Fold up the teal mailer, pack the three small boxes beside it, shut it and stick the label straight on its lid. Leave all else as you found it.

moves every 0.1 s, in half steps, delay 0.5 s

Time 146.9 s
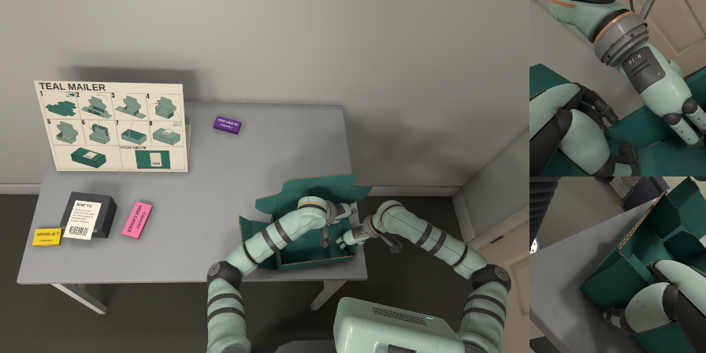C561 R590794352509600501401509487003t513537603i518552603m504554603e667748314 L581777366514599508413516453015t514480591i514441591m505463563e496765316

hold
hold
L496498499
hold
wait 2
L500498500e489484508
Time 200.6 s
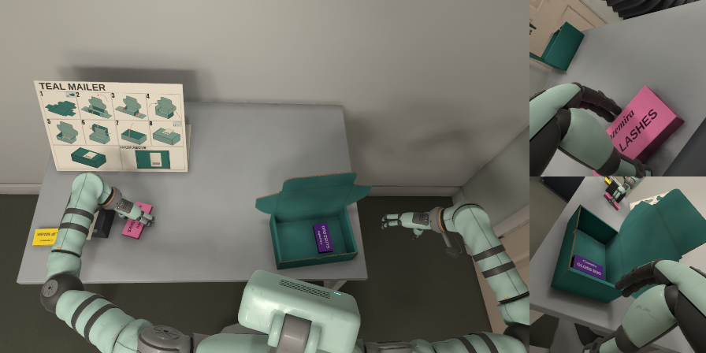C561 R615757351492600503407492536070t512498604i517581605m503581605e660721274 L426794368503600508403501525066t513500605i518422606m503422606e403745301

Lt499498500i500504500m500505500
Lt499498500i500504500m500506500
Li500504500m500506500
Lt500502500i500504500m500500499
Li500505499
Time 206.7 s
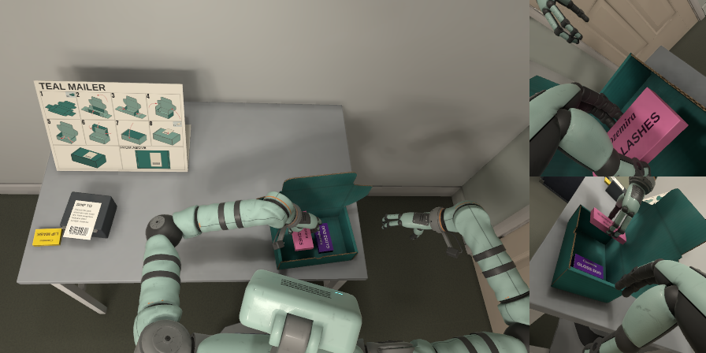C561 R615757351492600503407492536070t512498604i517581605m503581605e660721274 L550769354500600509401501485048t513497605i518437605m503436605e456743339

L504568499
L501566499
L497558497
L497542497
L499528499t501491500i499505499
L499514499
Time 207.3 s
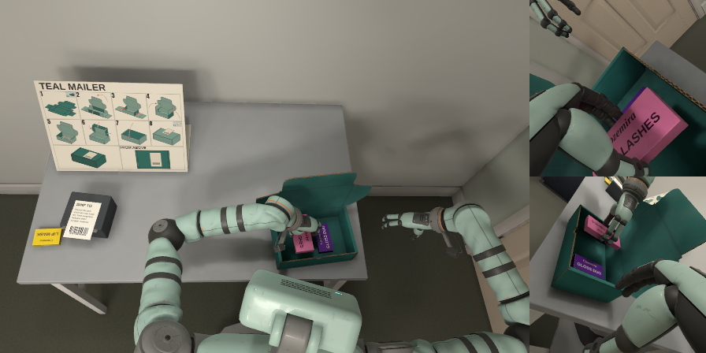C561 R615757351492600503407492536070t512498604i517581605m503581605e660721274 L552777354499600508401501485048t513497605i518437605m503436605e458749338

hold
hold
Lt500494500i500504499
Lt500498500i500501500m500501500
Lt500501500i500499500m500499500
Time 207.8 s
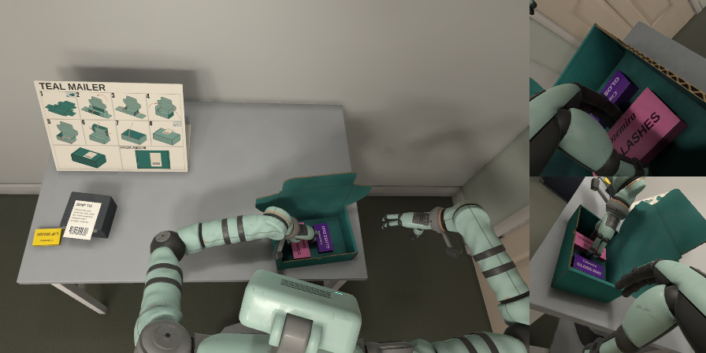C561 R615757351492600503407492536070t512498604i517581605m503581605e660721274 L552792355499600509401501485048t513497605i518437605m503436605e458758333

Lt500501500m500498500
Lt500502500i500498500m500498500
Lm500498500
hold
Lt500499500i500496500m500496500
Lt500498500i500494500m500494500
Lt500497500
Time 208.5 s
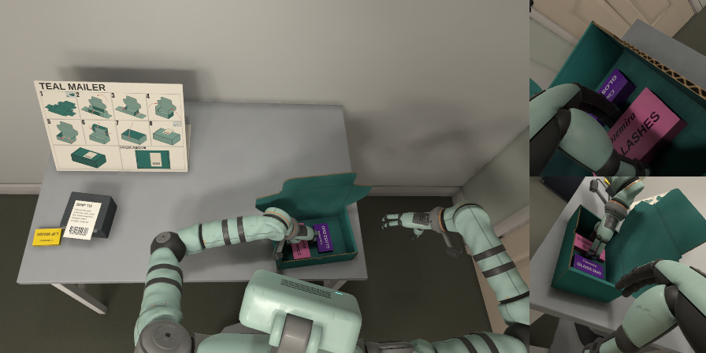C561 R615757351492600503407492536070t512498604i517581605m503581605e660721274 L552793355499600509401501485051t513498605i517435605m503434605e458758333

Lt500496500
hold
hold
hold
hold
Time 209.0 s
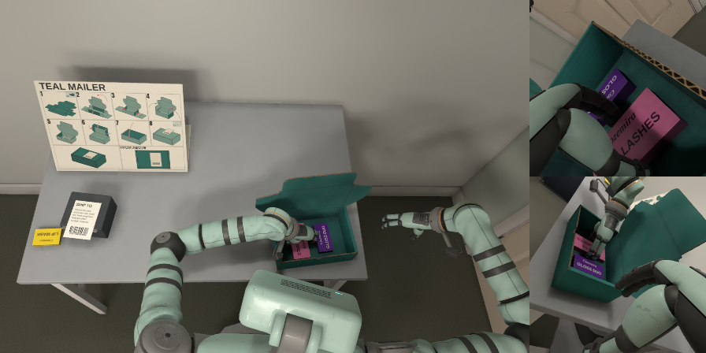C561 R615757351492600503407492536070t512498604i517581605m503581605e660721274 L552793355499600509401501485056t513498604i517430605m503429605e458758333

L497486497t499502500i500496500m500497500
L497472497t499506500i500493500m500493500
L500454497
L500438497t500504500
L499424499
L494414497500498500500e501456518
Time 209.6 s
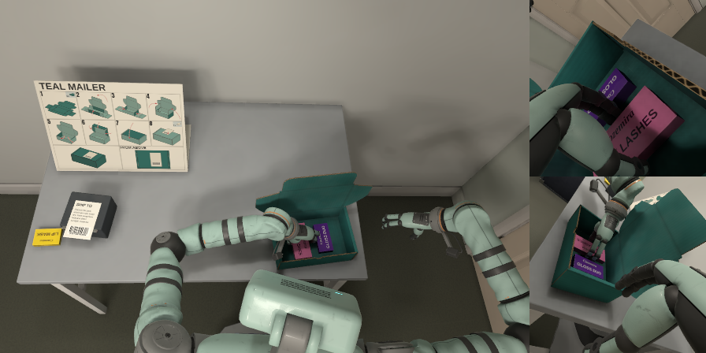C561 R615757351492600503407492536070t512498604i517581605m503581605e660721274 L552793355499600509401501485055t513495604i517428605m503427605e458758333

L480414491499492496500
L462424487497486491500
L431452478497484489500
L408480469496484490500
L399498465497484491500
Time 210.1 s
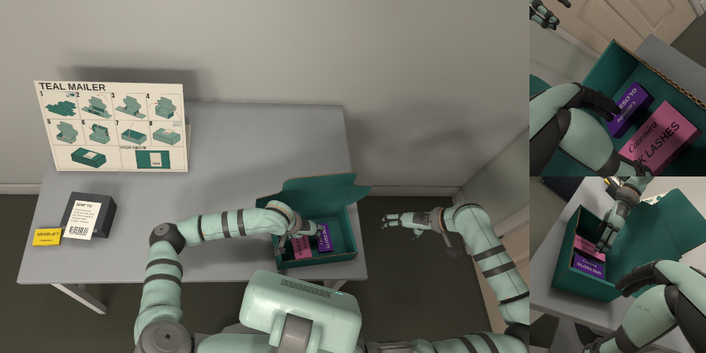C561 R615757351492600503407492536070t512498604i517581605m503581605e660721274 L552779354500600509401501485067t513501605i517421605m503421605e458749337

L397502469497484491500
L402502498494484491500e406512441
L411502526494484491500
L425502532497484491500
L436500526499486493500
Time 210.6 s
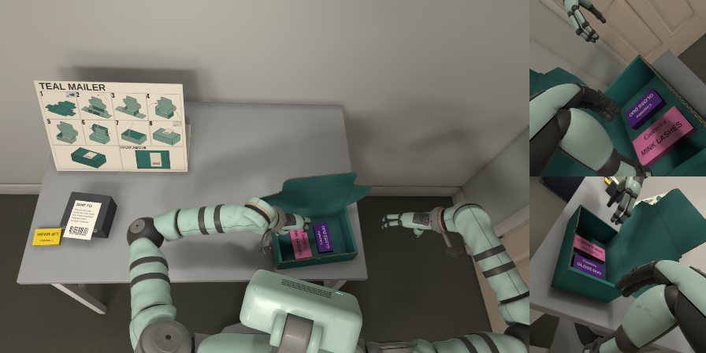C561 R615757351492600503407492536070t512498604i517581605m503581605e660721274 L538764350506600507404508473067t513501605i517421605m503421605e442743336

L442500521499486493500
L438500519499486493500
L419498520499482490500
L404498519497476486500e443488419
L398500513497472486500e447484412
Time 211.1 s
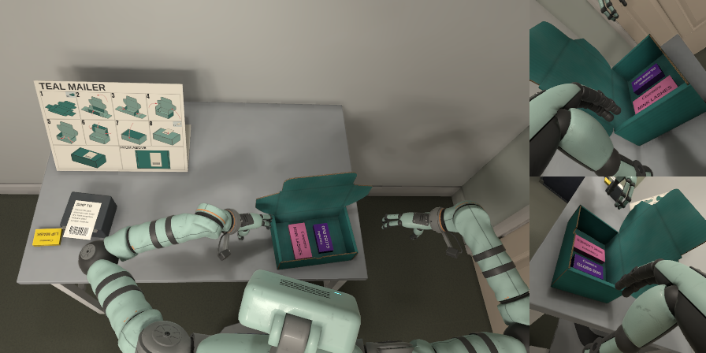C561 R615757351492600503407492536070t512498604i517581605m503581605e660721274 L513764352515599506411516458067t513501605i517421605m503421605e418745320

L401500507497472486500e454478413
L405498512497474486500e465478425
L408498523497474486500
L406500533496474484500
L403500539496474484500
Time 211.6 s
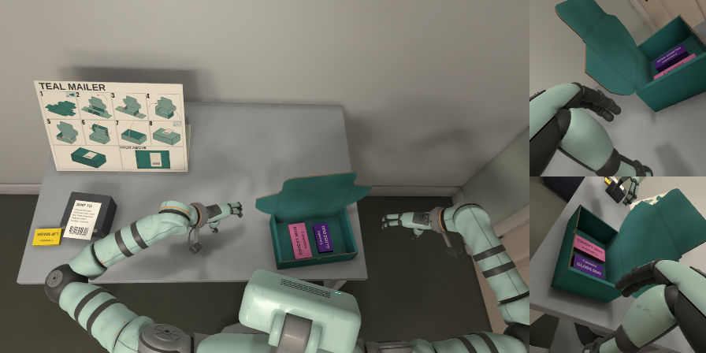C561 R615757351492600503407492536070t512498604i517581605m503581605e660721274 L493765358523597507421523443067t513501605i517421605m503421605e403742303

L402500540497472486500
L402498537496472487500
L399498526496474493500
L399498512496476499500
L401498493494480506500
